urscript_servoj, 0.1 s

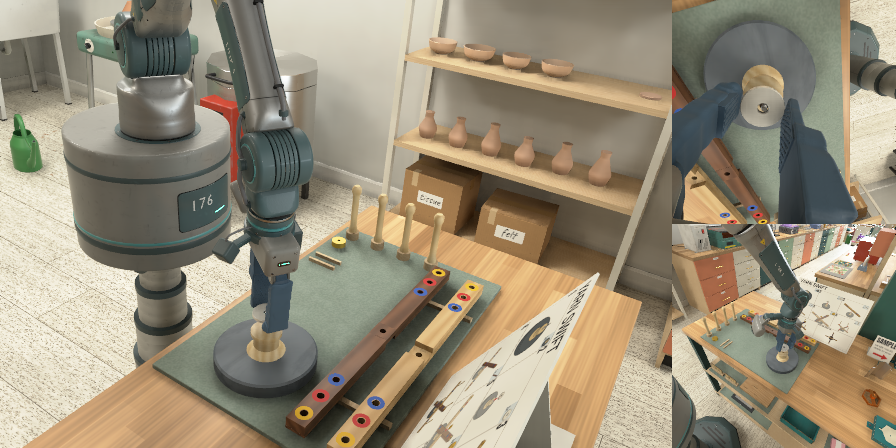R joints 27 44 98 1 46 -87, 510 -240 112, -13 8 -99, -85 51 15, 43. Torso joints 304. Base. Camera 964 -811 654, -45 75 -48, 84 54 8
servoj([0.4710, 0.7727, 1.7183, 0.0202, 0.7970, -1.5137])
rq_move(132)
set_torso([0.304])
set_base([0.000, 0.000, 0.0000])

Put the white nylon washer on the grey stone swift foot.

servoj([0.4708, 0.7834, 1.7160, 0.0203, 0.7881, -1.5137])
rq_move(159)
set_base([0.000, 0.000, -0.0001])
